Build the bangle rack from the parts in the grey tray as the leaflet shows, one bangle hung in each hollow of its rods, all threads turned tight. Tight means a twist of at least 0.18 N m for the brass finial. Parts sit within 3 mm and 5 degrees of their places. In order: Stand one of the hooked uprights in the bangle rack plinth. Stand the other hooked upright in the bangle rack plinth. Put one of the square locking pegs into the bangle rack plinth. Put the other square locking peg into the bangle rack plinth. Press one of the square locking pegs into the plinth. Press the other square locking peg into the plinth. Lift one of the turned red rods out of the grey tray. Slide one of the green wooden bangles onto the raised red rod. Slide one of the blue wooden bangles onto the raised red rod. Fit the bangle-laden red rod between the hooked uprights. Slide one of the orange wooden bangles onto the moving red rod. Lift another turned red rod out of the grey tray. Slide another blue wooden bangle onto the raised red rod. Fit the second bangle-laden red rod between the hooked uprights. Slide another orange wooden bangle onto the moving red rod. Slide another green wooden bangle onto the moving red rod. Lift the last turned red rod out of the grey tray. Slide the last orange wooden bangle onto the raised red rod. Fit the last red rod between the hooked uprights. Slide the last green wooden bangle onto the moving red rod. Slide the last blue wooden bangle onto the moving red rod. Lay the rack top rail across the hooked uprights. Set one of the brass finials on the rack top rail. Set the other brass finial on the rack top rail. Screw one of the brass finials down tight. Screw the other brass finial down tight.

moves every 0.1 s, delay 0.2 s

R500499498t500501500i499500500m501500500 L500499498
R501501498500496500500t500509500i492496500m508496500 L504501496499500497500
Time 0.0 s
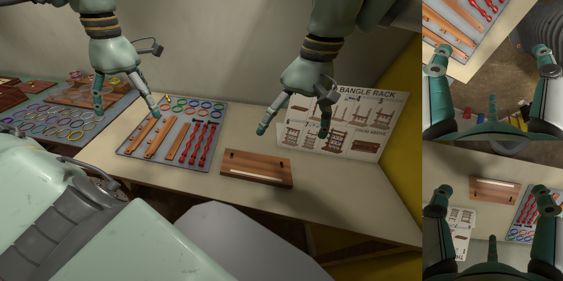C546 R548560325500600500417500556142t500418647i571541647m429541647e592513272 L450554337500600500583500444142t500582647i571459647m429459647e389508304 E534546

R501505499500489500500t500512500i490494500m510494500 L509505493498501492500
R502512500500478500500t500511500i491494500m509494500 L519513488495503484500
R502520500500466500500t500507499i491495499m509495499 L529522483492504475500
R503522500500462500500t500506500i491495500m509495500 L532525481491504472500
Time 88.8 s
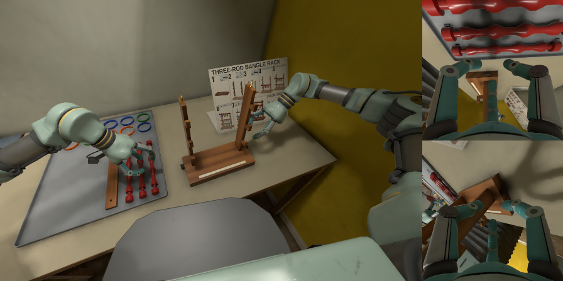C549 R545612361440577477567532433040t500472646i524514646m476514646e612554313 L438614326531594515433511573045t500531646i527485647m474485647e369572270 E490548

L453490482504555519500
L454488480502555517500
L455488478500554515500
L459488478498551513500
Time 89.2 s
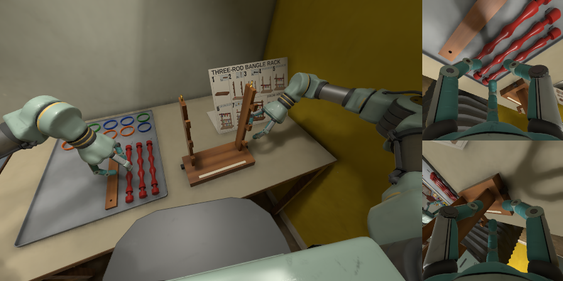C549 R545612361440577477567532433040t500472646i524514646m476514646e612554313 L420612320514599508492493599045t500531646i527485647m474485647e364560265 E490548

L467490481497541510500
L477492486497530507500
L488495492498517503500
hold
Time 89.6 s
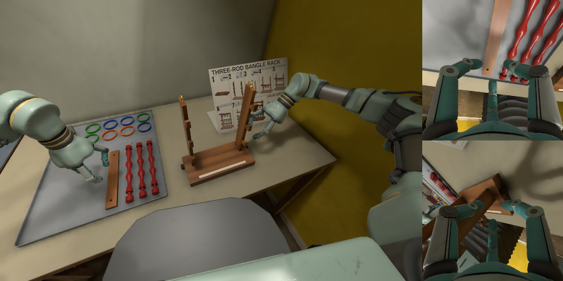C549 R545612361440577477567532433040t500472646i524514646m476514646e612554313 L406608313502600501548498588045t500531646i527485647m474485647e361552258 E490548

hold
L500499499
hold
B500501499
B496507489
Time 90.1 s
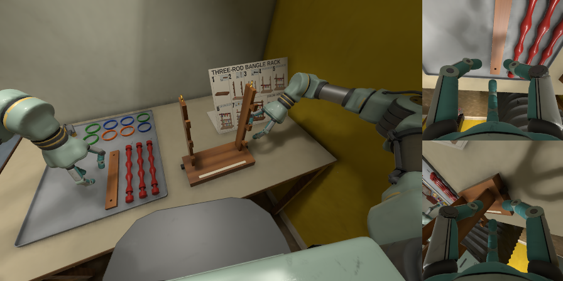C549 R545612361440577476567532433040t500472646i524514646m476514646e612554313 L404607312500600500557500582045t500531646i527485647m474485647e360550256 E490548

B490518472
B484529454
L497499495501500500500 B482535446
B482534448
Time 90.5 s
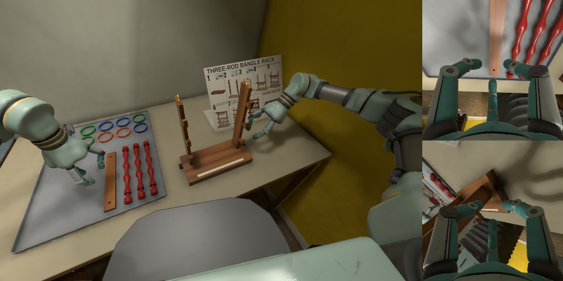C549 R545613361440576476567532433040t500472646i524514646m476514646e610554314 L403607311500600499557501582045t500531646i527485647m474485647e359550253 E490548

B486527459
B492515476
B496508486
B494512479
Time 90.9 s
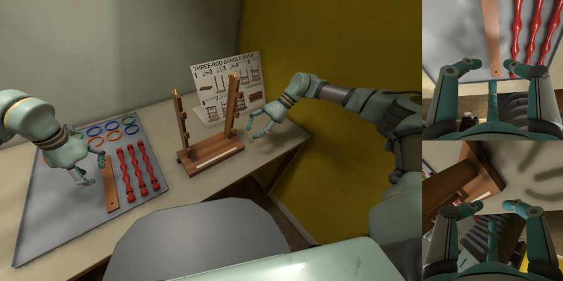C548 R546612362440577477567532433040t500472646i524514646m476514646e613554316 L404608313500600500557499582045t500531646i527485647m474485647e362550258 E490548

B488523462
B484533448
B482536445
B484531453
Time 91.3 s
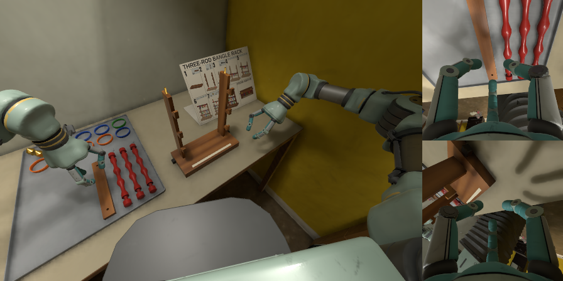C549 R545614360440576476567532433040t500472646i524514646m476514646e610554314 L403607311499600499557501582045t500531646i527485647m474485647e359550253 E490548

B489520469
B495510485
B496509484
B491518469
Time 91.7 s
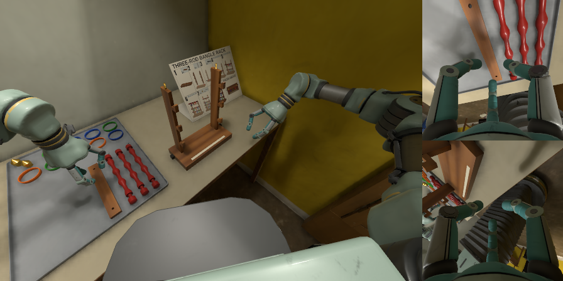C548 R546612362441577477567532433040t500472646i524514646m476514646e614554316 L404608313501600500557499582045t500531646i527485647m474485647e362550258 E490548

B485529453
B481535446
B482534449
B486526460
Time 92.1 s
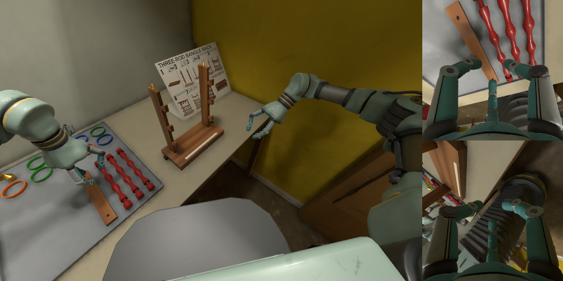C549 R545613360440576476567532433040t500472646i524514646m476514646e610554315 L403607311500600500557501582045t500531646i527485647m474485647e359550253 E490548

B493513478
hold
hold
hold
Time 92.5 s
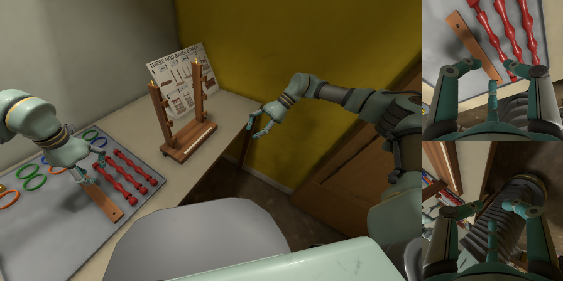C548 R546612363441577477567532433040t500472646i524514646m476514646e613555315 L405608313501600500557499582045t500531646i527485647m474485647e362550259 E490548

hold
hold
hold
hold
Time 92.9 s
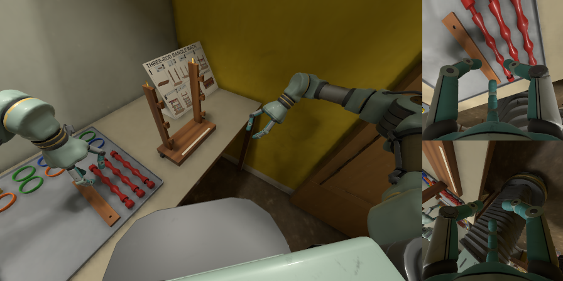C549 R545613361440577476567532433040t500472646i524514646m476514646e612554312 L404607312500600500557500582045t500531646i527485647m474485647e360550256 E490548

hold
L501499500
hold
hold
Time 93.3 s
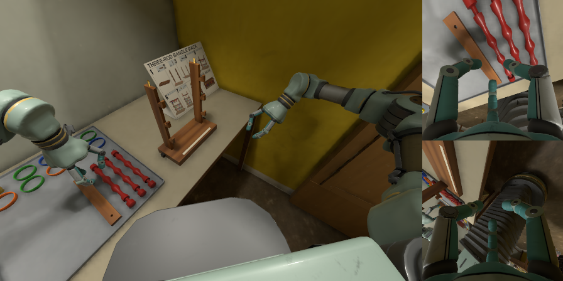C549 R545612361440577476567532433040t500472646i524514646m476514646e612554313 L404608312500600500557500582045t500531646i527485647m474485647e360550256 E490548

L500506498
L501516499
L502529499500501500500
L502536499
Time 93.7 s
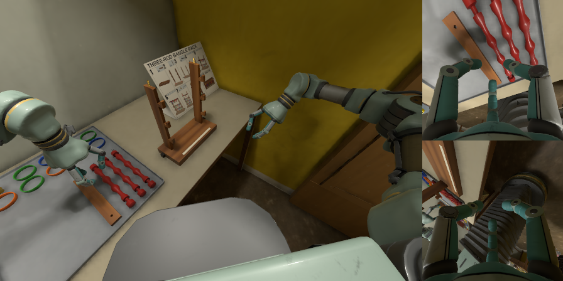C549 R545612361440577477567532433040t500472646i524514646m476514646e612554313 L404609312500600500557500582045t500531646i527485647m474485647e360550257 E490548

L502535499
L501527499
L501515499
hold
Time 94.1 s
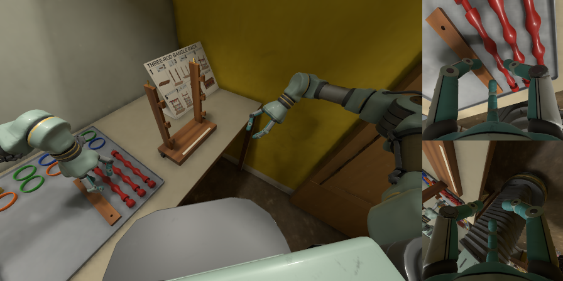C549 R545612361440577476567532433040t500472646i524514646m476514646e612554313 L404621312500600500558500582045t500531646i527485647m474485647e360556257 E490548

hold
hold
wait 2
L500505499500501500500
L500511499
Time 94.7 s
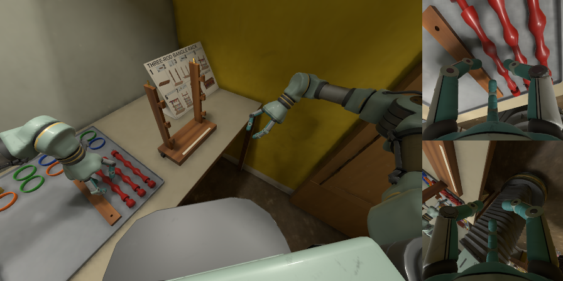C549 R545612361440577477567532433040t500472646i524514646m476514646e612554313 L405624312500600500558500582045t500531646i527485647m474485647e361558257 E490548

L500517499
L500518500
L500516499
L500512499
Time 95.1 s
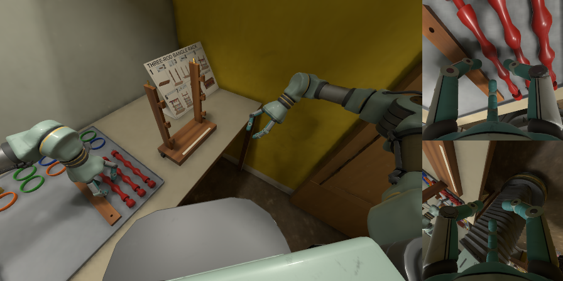C549 R545612361440577477567532433040t500472646i524514646m476514646e612554313 L405628312500600500559500581045t500531646i527485647m474485647e361559257 E490548

L500507499
hold
hold
hold
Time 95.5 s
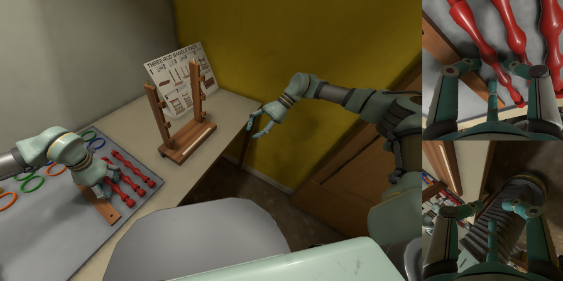C549 R545612361440577477567532433040t500472646i524514646m476514646e612554313 L404633312500600500559500581045t500531646i527485647m474485647e361562258 E490548

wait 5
Lt500495500i495503500m504502500
hold
Lt500495500i495503500m504502500
Lt500495500i495503500m504503500
L501499499t500495500i495503500m504503500
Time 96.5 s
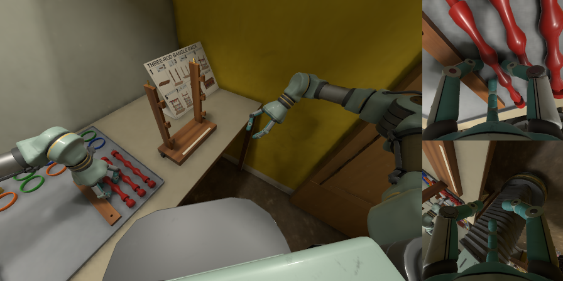C549 R545612361440577477567532433040t500472646i524514646m476514646e612554313 L404633312500600500559500581037t500526646i523487647m477486647e361562258 E490548

Lt500495500i495503500m504503500
Lt500495500i495503500m505502500
Lt500501500i495503500m505502500
Li495503500m505503500
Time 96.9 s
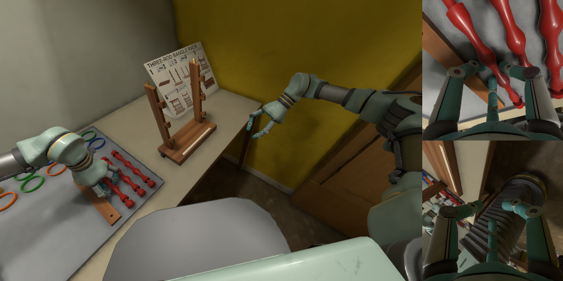C549 R545612361440577476567532433040t500472646i524514646m476514646e612554313 L405633312500600500559500581026t500521647i517490647m481489647e361562258 E490548

Li495503500m505503500
Li495503500m505503500
Li495503500m505503500
Li495503500m505503500
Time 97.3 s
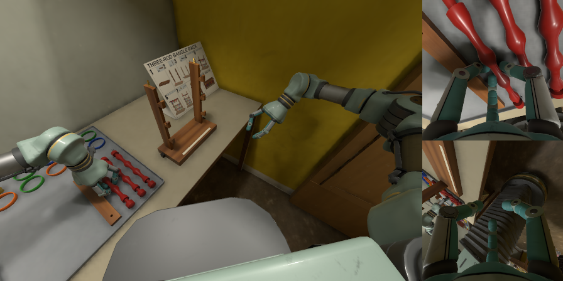C549 R545612361440577477567532433040t500472646i524514646m476514646e612554313 L405633312500600500559500581018t500523647i511493647m487492647e361562258 E490548

Li494503500m505503500
Lm505503500
Lt500498499i497502498m502501498
Lt500495498i494504495m506503496
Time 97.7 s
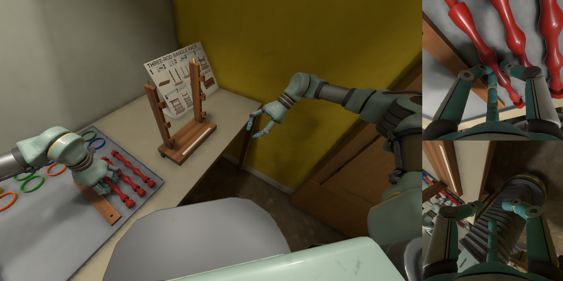C549 R545612361440577477567532433040t500472646i524514646m476514646e612554313 L405633312500600500559500581011t500523647i506496648m492495647e361562258 E490548

Lt500491497i490506493m509505494
Lt500490496i488507492m511506493
hold
R498498496497502500500 L500495499
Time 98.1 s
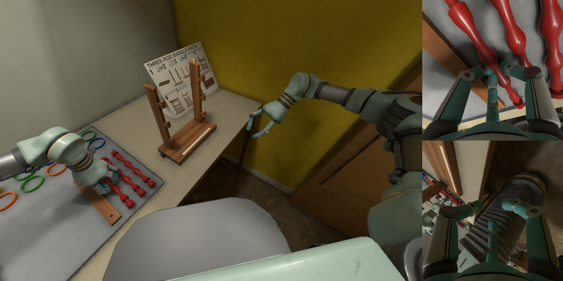C549 R545612361440577476567532433040t500472646i524514646m476514646e612554313 L405633312500600500559500581008t500521646i505497646m493496646e361562258 E490548

R494497492493507501500 L500490499
R486496485485515503500 L500480500t500492497
R479494478476524505500 L500470499
R473491471467530506500 L504461499500499500500
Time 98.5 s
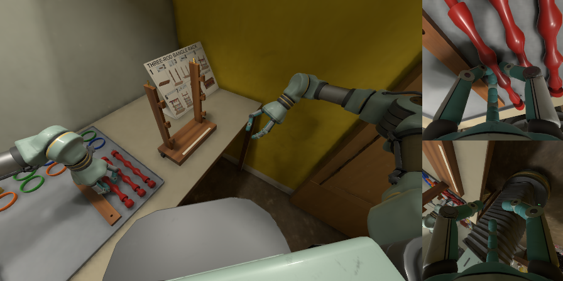C549 R544612360439575475563528428040t500472646i524514646m476514646e612554313 L405631312500600500559500581007t500521646i505497646m494497646e361561258 E490548

R471489467461534505500 L510456498500497500500
R471487467458534505500 L523455498500493500500
R473485468455533504500 L538457496500489500500
R476483469453531504500 L552459496500485500500
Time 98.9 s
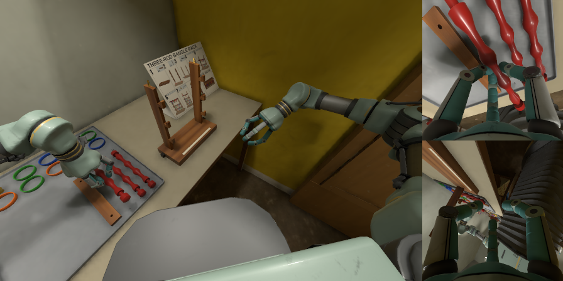C549 R534609350425560474531497405040t500472646i524514646m476514646e616558309 L407618312500600500557500582007t500521646i505497646m494497646e361556258 E490548

R479481470452529504500e511501488 L560460495500483500500
R481480471451526503500e511501487 L564460495500481500500
R483479472450524503500e510500488 L566460494499481500500
R485478473449522502500 L566460495499480500500
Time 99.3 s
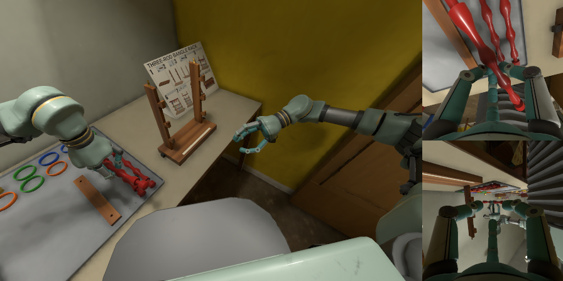C549 R525603340412541476497444417040t500472646i524514646m476514646e621560303 L425603311500600501541500591007t500521646i505497646m494497646e366551269 E490548

R487479473448520502500 L566461494499480500500
R489478474447518502500 L564462494500481500500
R490478475446516502500 L562463494500482499500
R491479476446514501500 L553469495500484499500
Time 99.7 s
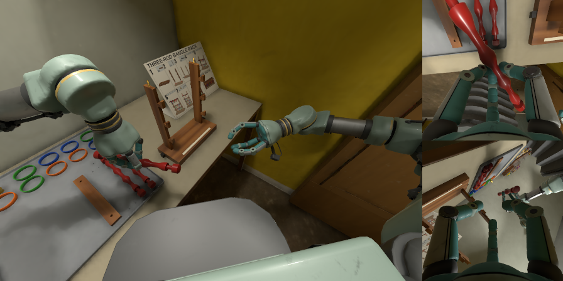C549 R519595330405524480483407469040t500472646i524514646m476514646e625560298 L448589309499600500518500598007t500521646i505497646m494497646e380545288 E490548

R492479476446513501500 L540476496500488499500
R493480476446512501500 L524485497500492500500
R494480476445511501500 L510492498
R494482477446509501500
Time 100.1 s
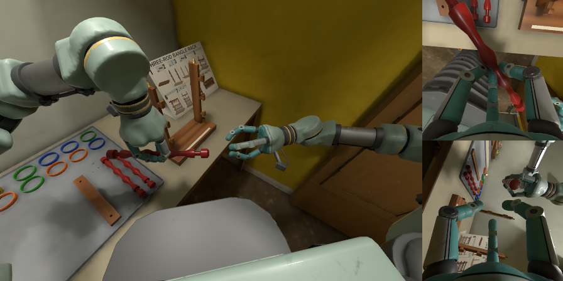C549 R516587322402511486485408537040t500472646i524514646m476514646e628559293 L466579308500600500500500600007t500521646i505497646m494497646e398539302 E490548

R495483478448508501500
R496486482456506501500e504494493
R498489486466505501500
R499493491479503501500
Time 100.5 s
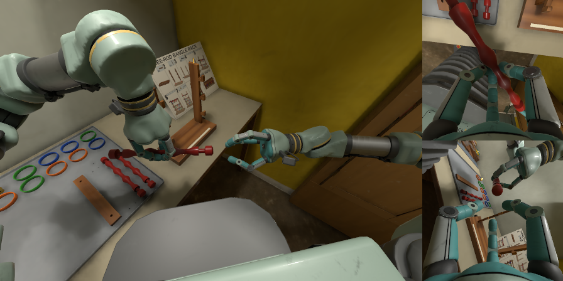C549 R514581315400503493493451587040t500472646i524514646m476514646e632558288 L468578308500600500498500600007t500521646i505497646m494497646e401538303 E490548

R499496494490501501500
hold
hold
R499498499500500500500
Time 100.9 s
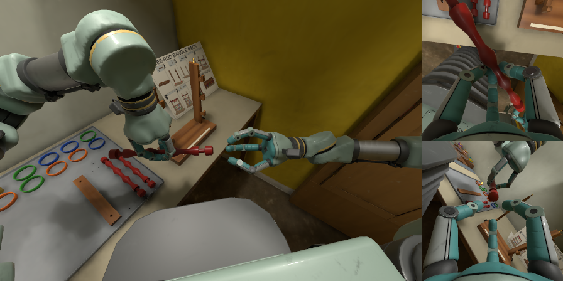C549 R514579312400500497497474596040t500472646i524514646m476514646e633556286 L468578308500600500498500600007t500521646i505497646m494497646e401538303 E490548

hold
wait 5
R493497498500500499500
R487495496500501498500
R479493495501501497500
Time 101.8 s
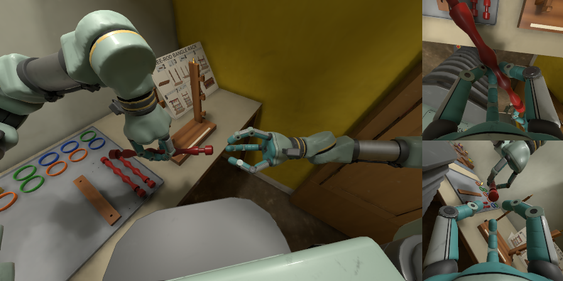C549 R514579312400500497497474597040t500472646i524514646m476514646e633556286 L468578308500600500498500600007t500521646i505497646m494497646e401538303 E490548

R474493494501502496500
R473494495
R476496496
R482498497
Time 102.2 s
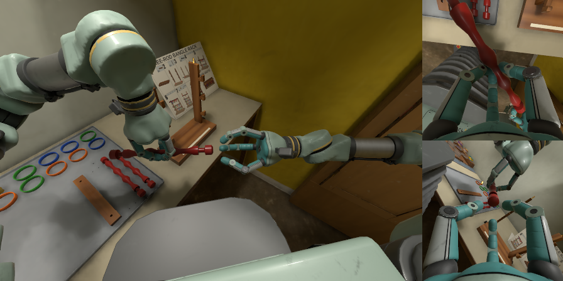C549 R508577311400503498497474596040t500472646i524514646m476514646e631557290 L468578308500600500498500600007t500521646i505497646m493497646e401538303 E490548

R488499498
R493499498 L499499498
Li489504494
hold
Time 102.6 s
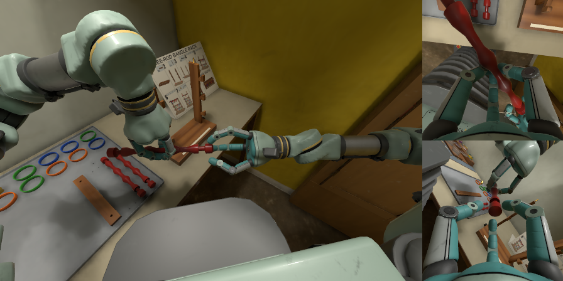C549 R501577310400504498497474596040t500472646i524514646m476514646e627560296 L468578308500600500498500600003t500517645i505499646m493499645e401538303 E490548

hold
R499496499
R498494500
R498494500 Lt500495498
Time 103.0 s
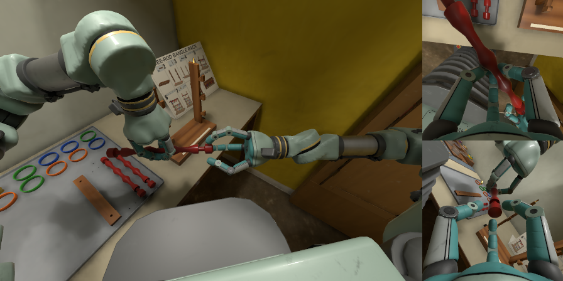C549 R501577310400504499497474596040t500472646i524514646m476514646e627560296 L468578308500600500498500600003t500517645i504499646m493499645e401538303 E490548

hold
hold
hold
Rt500503500i497498500m503498500
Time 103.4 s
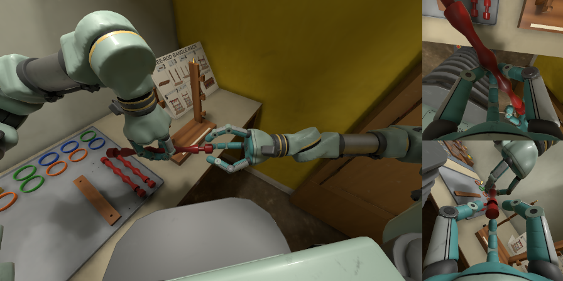C549 R500575311400504499497474596040t500472646i524514646m476514646e626559296 L468578308500600500498500600003t500517645i504499646m493499645e401538303 E490548

Rt500504500i496498500m504498500
Rt500504500i496498500m504498500
Rt500504500i496498500m504498500
Rt500504500i496498500m504497500
Rt500504500i496498500m504497500
Rt500504500i496498500m504497500
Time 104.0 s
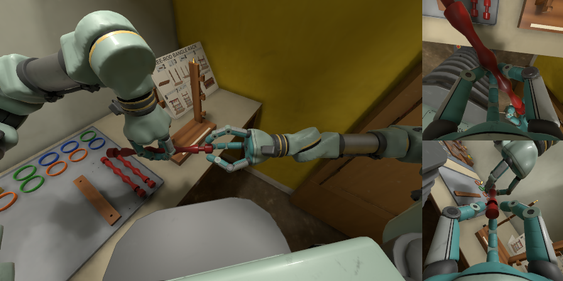C549 R500575311400504499497474596030t500477646i520512646m480512646e626559297 L468578308500600500498500600003t500517645i504499646m493499645e401538303 E490548

Rt500504500i496498500m504497500
Rt500503499i495497498m505497498
Rt500513494i484490491m517490490
Rt500521488i473484481m527484480
Rt500524486i471483478m530483477
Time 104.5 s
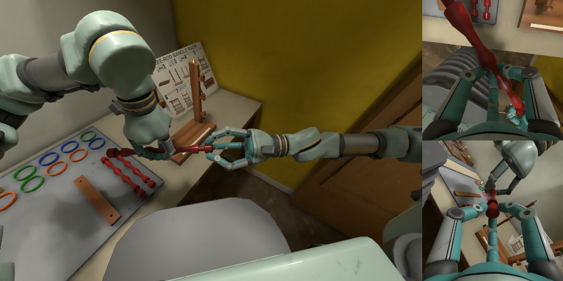C549 R500575311400504499498474596023t500481647i517510647m483510647e626559296 L468578308500600500498500600003t500517645i505499646m493499645e401538303 E490548

Rt500518490i477487485m523486485
Rt500516492i480489487m521488487
hold
Rm521487487
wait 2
Lt500498499i493502496m507502496
Lt500510501i510492501m491492501
Lt500521502i525483502m474482502
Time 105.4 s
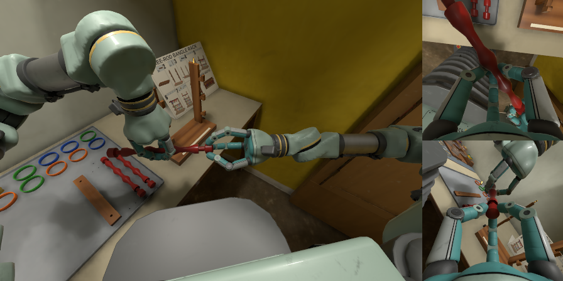C549 R500575311400504498497474596020t500482646i515509646m485509646e626559297 L468578308500600500498500600003t500517645i504500646m493499645e401538303 E490548

Lt500526501i528482501m469480501
Li527484500
Lt500509500
Lm495497500
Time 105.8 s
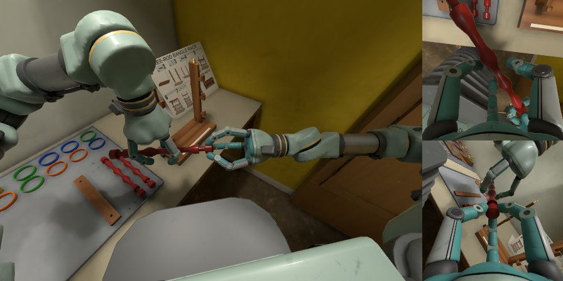C549 R500575311400504499497474596020t500482646i515509646m485509646e626559297 L468578308500600500498500600056t500540647i527484647m469482647e401538303 E490548

L499498499
L499494499
R499499499500500501500 L499488499
R500499499500500502500 L498479498
